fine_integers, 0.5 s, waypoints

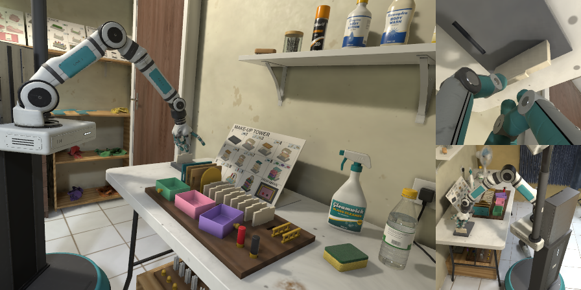R 543 430 841, 19 25 -95, -60 79 8, 19, tips 0 -16 146, -20 7 93, 10 15 147, -11 15 147, -97 -32 140. Base. Camera 731 -902 1153, -1 98 -20, 99 3 10
54257,43019,84080,-8985,27195,2547,1904,0,-1617,14646,-1996,678,9289,1041,1457,14687,-1066,1510,14696,-9731,-3188,14032,0,0,0

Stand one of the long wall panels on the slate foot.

58722,34729,90089,-56,29307,2893,1886,0,-1606,14645,-2003,679,9348,1030,1425,14674,-1065,1526,14694,-9722,-3188,14040,-3,-8,-1
